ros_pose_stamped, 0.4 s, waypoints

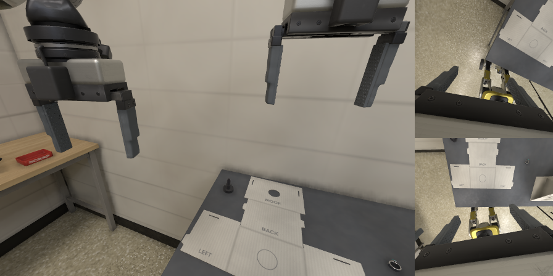R 392 -96 455, 0 0 -100, 0 -100 0, 110. L 337 221 381, 0 0 -100, 0 -100 0, 110. Base. Head 9 23. Camera 132 15 492, 91 15 -39, 16 -99 0
right_pose: {position: {x: 0.3923, y: -0.0965, z: 0.4552}, orientation: {x: -1.000, y: 0.000, z: 0.001, w: 0.000}}
right_gripper: {position: 0.1100}
left_pose: {position: {x: 0.3371, y: 0.2215, z: 0.3805}, orientation: {x: 1.000, y: 0.000, z: 0.000, w: 0.000}}
left_gripper: {position: 0.1100}
base: {forward: 0.0000, left: 0.0000, turn_left: 0.000}
head: {pan: 0.161, tilt: 0.396}

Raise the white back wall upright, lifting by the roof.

right_pose: {position: {x: 0.3920, y: -0.0954, z: 0.4552}, orientation: {x: -1.000, y: 0.000, z: 0.000, w: 0.000}}
left_pose: {position: {x: 0.3365, y: 0.2225, z: 0.3808}, orientation: {x: 1.000, y: 0.000, z: 0.000, w: 0.000}}
base: {forward: 0.0036, left: 0.0001, turn_left: 0.239}
